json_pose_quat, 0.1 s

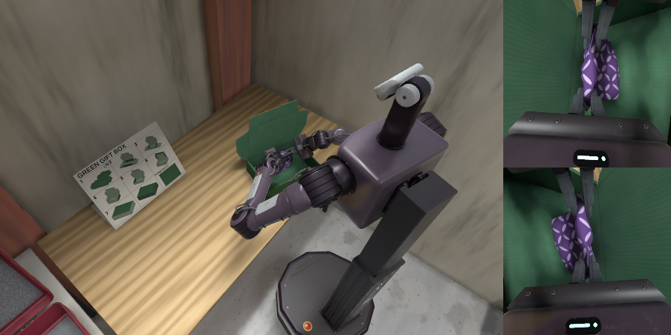R 528 -53 884, 58 35 -73, 79 -3 62, 7. L 529 43 883, 58 -36 -73, -78 -1 -62, 12. Base. Camera -292 684 2073, 54 -34 -77, -52 -85 1
{"right": {"position": [0.528, -0.053, 0.884], "rotation": [0.107, 0.625, 0.690, 0.349], "gripper": 0.007}, "left": {"position": [0.529, 0.043, 0.883], "rotation": [0.105, -0.618, 0.694, -0.353], "gripper": 0.012}, "base": [0.000, 0.000, 0.000]}

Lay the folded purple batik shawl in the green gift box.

{"right": {"position": [0.520, -0.053, 0.878], "rotation": [0.098, 0.627, 0.692, 0.345], "gripper": 0.000}, "left": {"position": [0.519, 0.043, 0.878], "rotation": [0.102, -0.624, 0.694, -0.346], "gripper": 0.000}}
